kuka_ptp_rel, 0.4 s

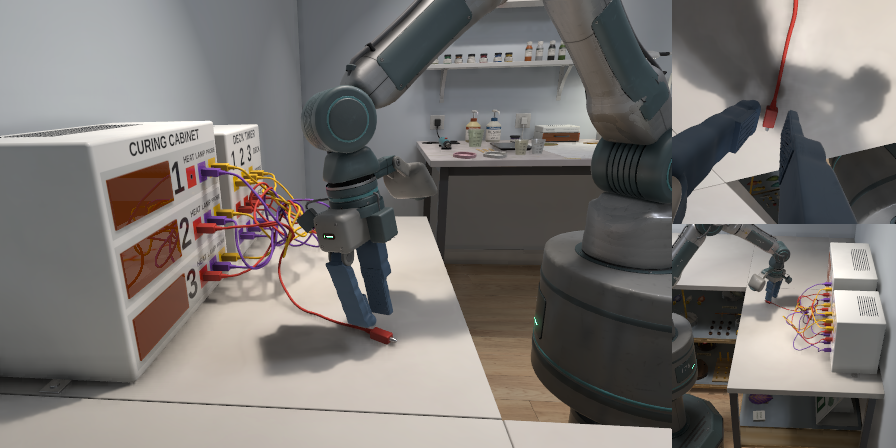R joints -50 35 94 6 60 -122, 357 431 39, -18 -7 -98, -19 -98 11, 27. Torso joints 38. Base. Camera 164 904 314, 45 -84 -30, -88 -47 -3

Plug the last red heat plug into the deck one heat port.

PTP_REL {A1 3.79, A2 4.31, A3 -5.30, A4 8.20, A5 7.84, A6 -8.33}
GRIP(23.1)
